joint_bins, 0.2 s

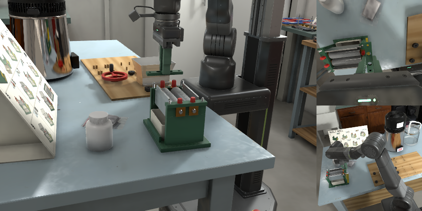R joints -50 33 75 0 73 57, 446 353 990, 0 -1 -100, -12 -99 1, 19. Torso joints 398. Base. Camera 823 1241 1256, -35 -86 -36, -93 37 3

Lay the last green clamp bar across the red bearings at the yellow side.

124 131 125 129 127 126 0 128 128 128 128
